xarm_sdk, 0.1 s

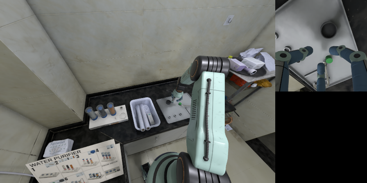R 472 -305 108, 5 -6 -100, 49 -87 8, 40, tips 0 -28 146, 24 14 146, -24 14 146. Base. Head -16 48. Camera 46 188 827, 65 -18 -74, -27 -96 0
arm.set_servo_cartesian([472.3, -305.0, 108.3, 175.6, -0.9, 29.8])
arm.set_gripper_position(237)
arm.move_thumb(0.0, -28.0, 146.3)
arm.move_index(23.9, 13.8, 146.3)
arm.move_middle(-24.1, 13.8, 146.5)
base.move(0.0, 0.0, 0.0)
head.move(-15.7, 47.6)

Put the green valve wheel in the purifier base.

arm.set_servo_cartesian([467.6, -358.7, 88.5, 174.5, -0.5, 36.6])
arm.set_gripper_position(240)
arm.move_thumb(0.0, -28.2, 146.4)
arm.move_index(24.6, 14.3, 146.6)
arm.move_middle(-24.2, 14.2, 146.7)
base.move(0.0, -0.1, 0.0)
